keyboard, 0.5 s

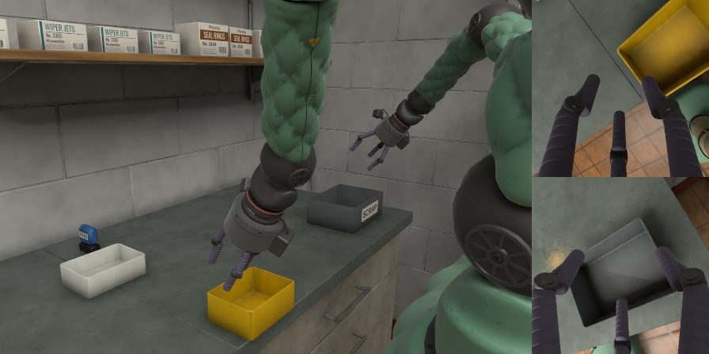R 311 268 1304, -53 75 40, 60 0 80, 80. L -63 325 649, -38 85 37, 77 7 64, 51. Camera 463, 0 25 97, 100 0 0

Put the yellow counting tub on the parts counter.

L> d1 f29 w8 i6 q10 j2 x6
